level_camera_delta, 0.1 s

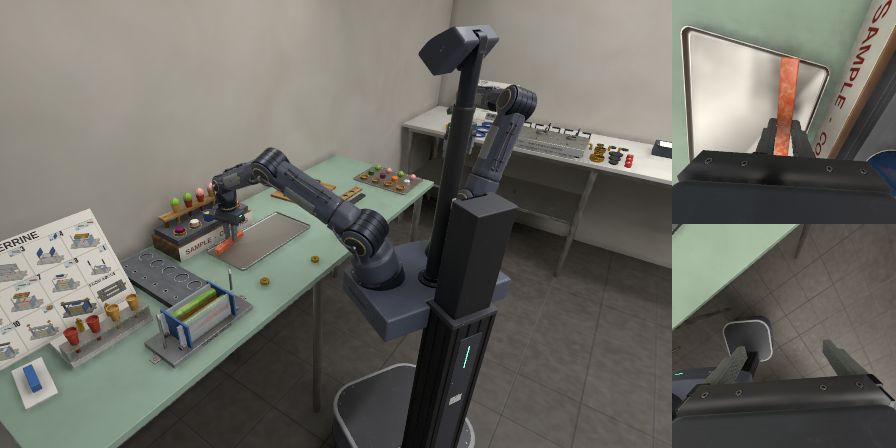R 501 573 1571, 0 100 0, 90 0 44, 110. L -372 846 1332, 1 100 0, -90 1 43, 20. Base. Camera 888, 2 50 86, 100 -3 0

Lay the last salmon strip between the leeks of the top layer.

R500500500 L500463492500500500480 B500500500
